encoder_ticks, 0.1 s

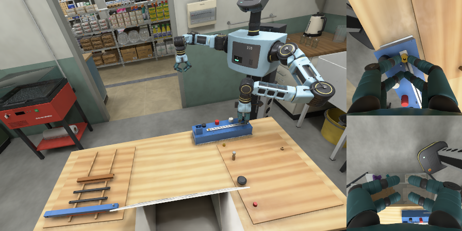R joints 95 87 -81 126 -81 101 70, 362 -340 235, 0 0 -100, -87 50 0, 13, tips 19 -15 109, 19 14 109, -19 15 109, -19 -15 109. L joints 45 59 -55 126 -111 98 101, 380 214 94, 0 0 -100, 74 67 0, 10, tips 19 13 130, 19 -13 130, -19 -6 127, -19 6 127. Torso joints 715. Base. Camera 1083 678 770, -39 -70 -60, -81 57 -14
3127,3035,1131,3477,1121,3200,2841,13,19,-15,109,19,14,109,-19,15,109,-19,-15,109,2563,2714,1424,3476,790,3167,3194,10,19,13,130,19,-13,130,-19,-6,127,-19,6,127,715,0,0,2048

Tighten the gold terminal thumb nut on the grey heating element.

3127,3036,1131,3477,1121,3200,2841,12,19,-14,109,19,14,109,-19,14,108,-19,-14,108,2588,2732,1386,3507,801,3151,2753,0,19,4,127,19,0,125,-19,0,124,-19,0,124,715,0,0,2048
